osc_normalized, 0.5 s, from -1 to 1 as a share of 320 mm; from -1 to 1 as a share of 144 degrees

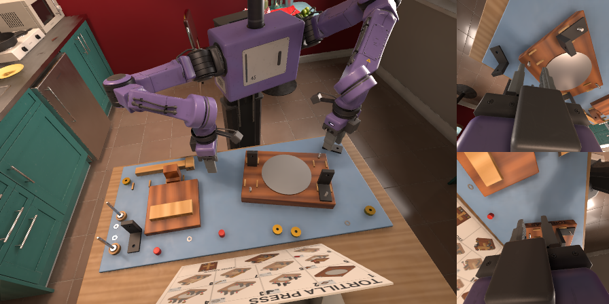R 414 -354 161, 0 1 -100, -90 44 0, 34. L 517 22 160, 1 0 -100, 19 -98 1, 34. Base. Camera 844 -440 709, -62 21 -76, 41 91 -9

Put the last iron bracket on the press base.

[0.036, -0.430, -0.020, 0.001, 0.000, 0.027, 0.28, -0.212, 0.198, -0.055, 0.000, -0.002, -0.301, 0.28, 0.000, 0.000, 0.000]
